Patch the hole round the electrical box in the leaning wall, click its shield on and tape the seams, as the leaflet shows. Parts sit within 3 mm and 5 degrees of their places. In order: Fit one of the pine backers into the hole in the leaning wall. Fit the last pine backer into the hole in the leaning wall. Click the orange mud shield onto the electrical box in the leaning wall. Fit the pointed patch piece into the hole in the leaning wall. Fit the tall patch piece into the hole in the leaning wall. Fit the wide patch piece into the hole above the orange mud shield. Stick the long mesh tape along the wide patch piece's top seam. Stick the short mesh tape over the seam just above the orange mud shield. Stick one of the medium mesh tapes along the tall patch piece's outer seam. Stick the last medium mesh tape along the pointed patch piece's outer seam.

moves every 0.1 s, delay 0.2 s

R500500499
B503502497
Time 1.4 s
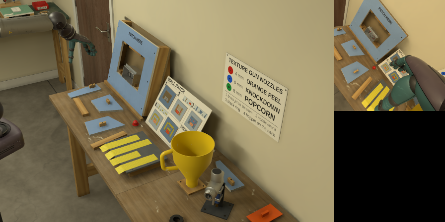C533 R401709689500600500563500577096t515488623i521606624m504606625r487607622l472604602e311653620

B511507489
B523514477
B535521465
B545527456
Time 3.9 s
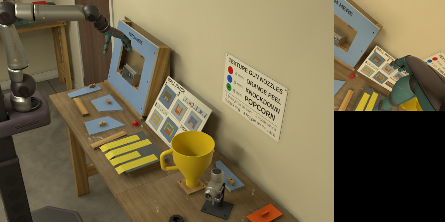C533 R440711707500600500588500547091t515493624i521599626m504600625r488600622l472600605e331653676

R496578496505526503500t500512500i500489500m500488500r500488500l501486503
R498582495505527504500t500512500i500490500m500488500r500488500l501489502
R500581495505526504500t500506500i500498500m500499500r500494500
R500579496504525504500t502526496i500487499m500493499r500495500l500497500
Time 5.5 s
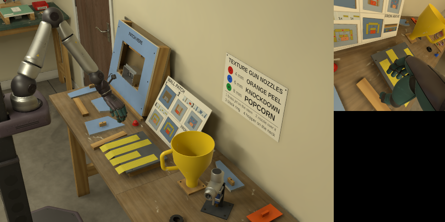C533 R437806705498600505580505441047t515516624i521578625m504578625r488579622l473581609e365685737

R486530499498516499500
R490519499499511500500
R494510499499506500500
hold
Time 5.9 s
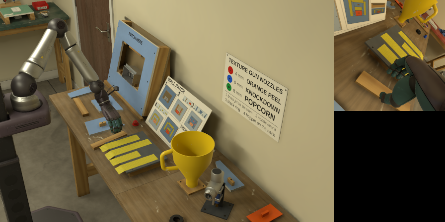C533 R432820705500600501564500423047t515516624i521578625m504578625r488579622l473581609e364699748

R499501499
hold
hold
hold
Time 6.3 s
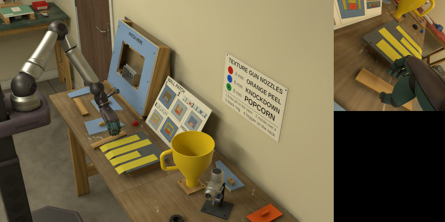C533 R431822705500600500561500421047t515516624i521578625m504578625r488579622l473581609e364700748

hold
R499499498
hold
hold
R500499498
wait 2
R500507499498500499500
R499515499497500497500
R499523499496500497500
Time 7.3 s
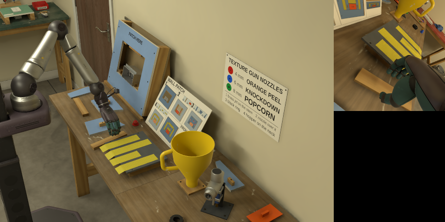C533 R431822705500600500561500421047t515516624i521578625m504578625r488579622l473581609e364700748

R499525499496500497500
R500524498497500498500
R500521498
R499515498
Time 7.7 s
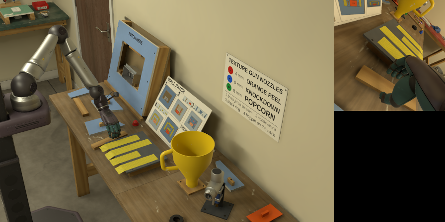C533 R431829705503600496561495421047t515516624i521578625m504578625r488579622l473581609e361711754

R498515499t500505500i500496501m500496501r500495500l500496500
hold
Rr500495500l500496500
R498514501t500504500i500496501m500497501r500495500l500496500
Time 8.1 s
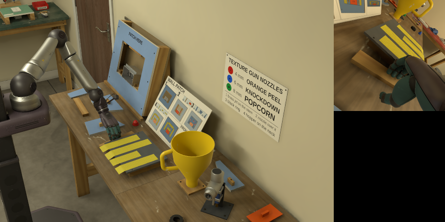C533 R431831704506600493561491421043t515517624i521576624m504576624r488577622l473579609e360715756

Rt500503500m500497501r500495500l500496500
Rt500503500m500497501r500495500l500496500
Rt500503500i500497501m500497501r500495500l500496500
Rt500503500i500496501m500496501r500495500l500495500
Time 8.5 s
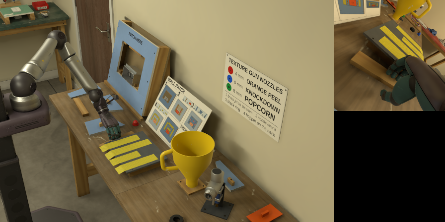C533 R432830704507599492561489421037t515522624i521574625m504574624r488571622l473574609e359716757

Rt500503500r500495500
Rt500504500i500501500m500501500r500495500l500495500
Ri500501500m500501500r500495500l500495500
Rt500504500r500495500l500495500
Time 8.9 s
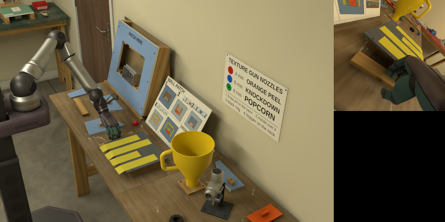C533 R432830704507599492561489421033t515525624i521573625m504573625r488565622l473569609e359716757

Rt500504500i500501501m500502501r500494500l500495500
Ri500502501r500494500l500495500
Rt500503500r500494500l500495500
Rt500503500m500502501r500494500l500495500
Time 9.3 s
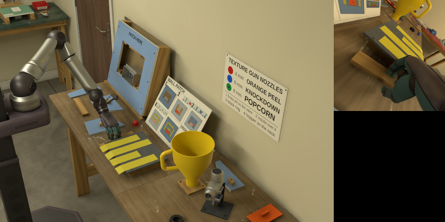C533 R432831704507599492561489421030t515530624i521575624m504575624r488558622l472563609e359716757

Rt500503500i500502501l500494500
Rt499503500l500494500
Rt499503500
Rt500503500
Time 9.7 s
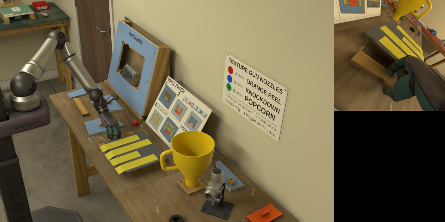C533 R432831704506599492561490422026t515534624i521575624m504575624r487555623l472555609e360715756

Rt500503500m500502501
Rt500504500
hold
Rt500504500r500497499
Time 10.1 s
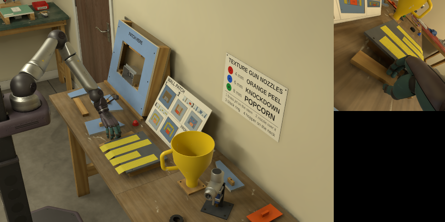C533 R432831704506600492561490422023t515537624i521575624m504575624r487555623l472553609e360715756

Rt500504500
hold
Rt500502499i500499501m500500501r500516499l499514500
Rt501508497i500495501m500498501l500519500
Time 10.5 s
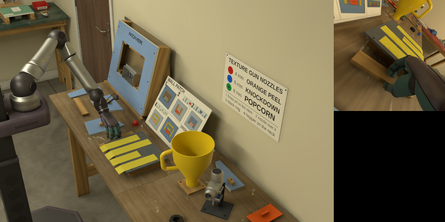C533 R432831704506600492561490422019t515542624i521576624m504576624r487555622l472553609e359715756

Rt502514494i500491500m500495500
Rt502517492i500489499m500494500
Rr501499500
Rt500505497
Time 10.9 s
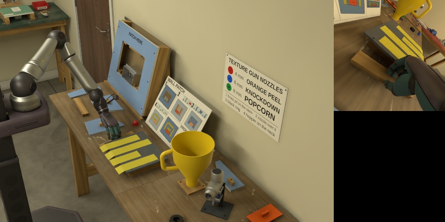C533 R432831704507599492561490421008t516551621i521574624m504574624r487570621l472571609e359716757

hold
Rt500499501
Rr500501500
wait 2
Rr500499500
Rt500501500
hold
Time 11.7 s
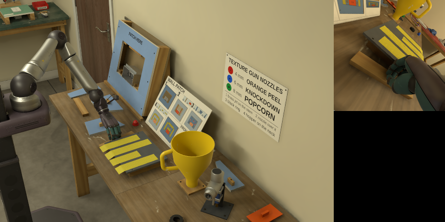C533 R432831704507599492561490421000t517559617i521573624m504573624r488569621l472572609e359716757

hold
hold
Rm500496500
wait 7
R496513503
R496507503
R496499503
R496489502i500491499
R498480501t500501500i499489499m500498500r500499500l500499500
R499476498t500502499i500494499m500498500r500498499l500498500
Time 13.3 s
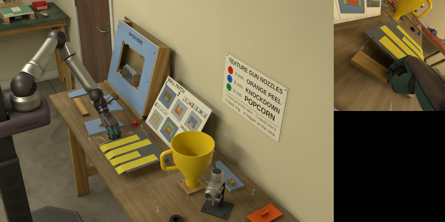C533 R431830705505600493561492422000t517559617i521569624m504569624r488569621l472572609e359714756

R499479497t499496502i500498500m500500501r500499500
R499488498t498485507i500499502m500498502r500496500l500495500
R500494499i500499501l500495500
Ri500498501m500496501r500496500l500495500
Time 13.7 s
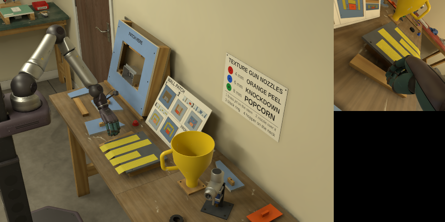C533 R431823705504600495561493421000t516555620i521567625m504569625r488567621l472570609e359706753

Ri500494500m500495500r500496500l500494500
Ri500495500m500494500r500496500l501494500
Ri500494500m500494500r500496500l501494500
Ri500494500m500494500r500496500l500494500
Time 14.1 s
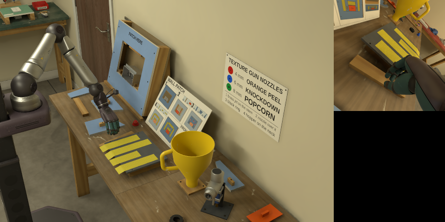C533 R431823705504600495561493421003t515544625i521562626m504562626r488561621l472561609e359706753

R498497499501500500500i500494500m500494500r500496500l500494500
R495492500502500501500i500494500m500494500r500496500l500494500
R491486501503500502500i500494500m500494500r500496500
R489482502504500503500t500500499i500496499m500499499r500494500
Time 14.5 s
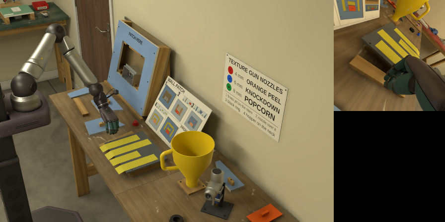C533 R431822705504600495561494421000t515543625i521556626m504556626r488557621l472555610e359704752

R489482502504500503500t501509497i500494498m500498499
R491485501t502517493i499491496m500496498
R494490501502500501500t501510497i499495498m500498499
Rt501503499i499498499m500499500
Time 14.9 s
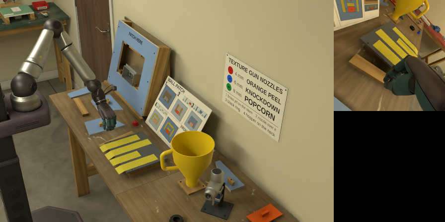C533 R427817706501600499561499421000t514545624i521553626m504553625r488551621l472553609e358696748

hold
Ri500497499
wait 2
Rt503504499i500502500m500501500
Rt523511495i502528503m499514504r499506502l499501500
Rt541525485i504561494m499545506r496531506l495510502
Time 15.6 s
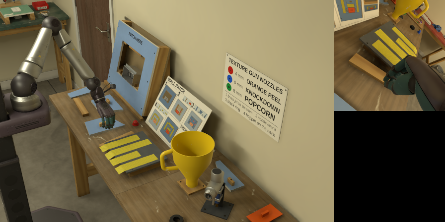C533 R426815706500600500561500421000t514544624i521554626m504553625r488551621l472553609e357694747

Rt544537471i505575478m499577493r494564498l487536498
Rt526543460i504560471m501579478r496577482l486556486
Rt507536463i502532477m501556472r498562473l492556476
Rt497522477l499532482
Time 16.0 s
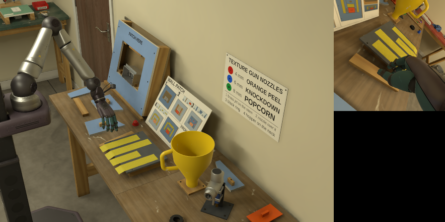C533 R426815706500600500561500421029t560572605i526621617m503612629r483596626l463574611e357694747

Rt496509491i500502498m501507493l501510492
Rt497497505i501493506m500478515r501492505l501499500
Rt491489514i502483514m501420517r504445520l503481511
Rt483483517i502478517m501393479r507403495l512439507
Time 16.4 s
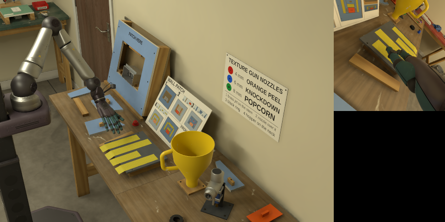C533 R426815706500600500561500421029t561601576i527640600m504650605r482642601l459617591e357694747

Rt477483512i501477515m501417442r507410454l518423475
Rt481488506r505449441l514443454
Rt488493502i500491504l509479457
Rt496498500m500501493l503499483
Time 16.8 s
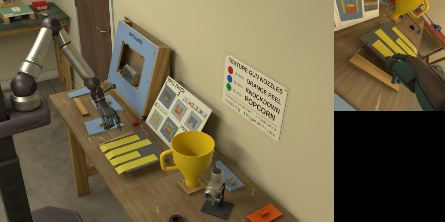C533 R426815706500600500561500421000t540584594i529615619m505540580r490539585l472544587e357694747

Rt499498501r500501494l501501495
R500505497l500501497
R501516496t500498500r500500498l500500498
R502527495r500500499l500500498
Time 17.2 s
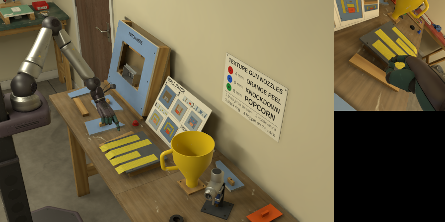C533 R426815706500600500561500421000t533579595i529610621m505540564r490537560l478537557e357694747

R503534494500500501500
R503535494
R503532494
R501527496
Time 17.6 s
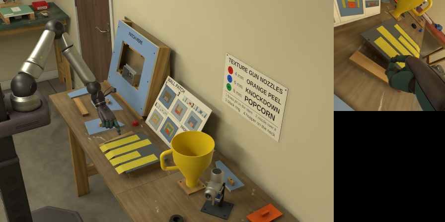C533 R427824705500600500561500421000t533578594i529610621m505540564r490538558l478537554e362703750

R500521497
R498515500
R496509504
R493504508
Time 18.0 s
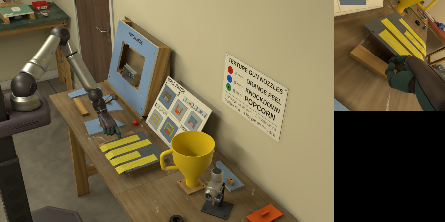C533 R428833704500600500561500421000t533578594i529610621m505540564r490538558l478537554e365710753

R490501512
R488500514
R488499514
R490496511
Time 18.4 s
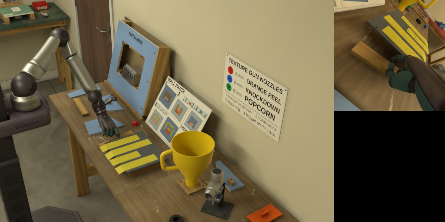C533 R426834707500600500561500421000t533578594i529610621m505540564r490538558l478537554e361711754

R494490506e494488497
R503482501e500481492
R513474499
R523470497
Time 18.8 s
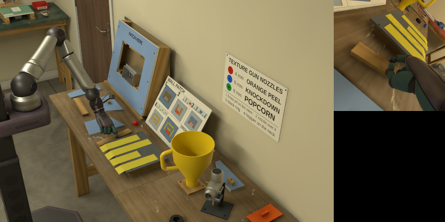C533 R423832711500600500561500421000t533578594i529610621m505540564r490538558l478537554e358708754

R532469498
R534472499
R531477499
R521484499
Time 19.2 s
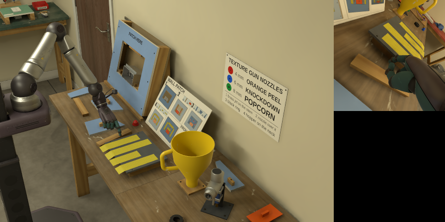C533 R432823711500600500561500421000t533578594i529610621m505540564r490538558l478537554e362701749

R511491498
hold
hold
hold
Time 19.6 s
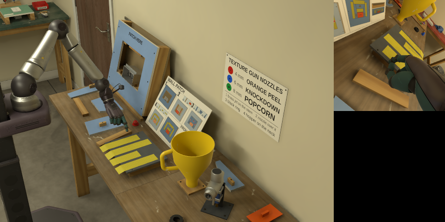C533 R437819711500600500561500421000t533578594i529610621m505540564r490538558l478537554e365698746

hold
Rt499494508i499499501m500499504r500500501
Rt497474523i496498502m500499522r500496513l501497505
Rt491437532i494496503m499526552r499508545l501498527
Rt488428523i493494503m499559555r497541561l498520550
Rt487441508i496497501r498569549l493560545
